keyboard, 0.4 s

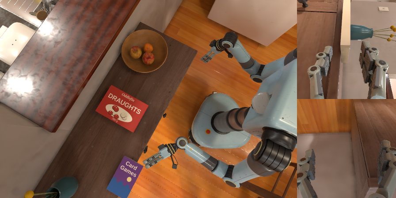R 378 1181 541, -23 97 13, -49 0 -87, 104. L -19 1121 -141, -87 0 -49, 0 -100 0, 52. Camera 1934, 0 98 20, 100 0 0

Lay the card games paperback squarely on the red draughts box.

L> a17 f1 s9
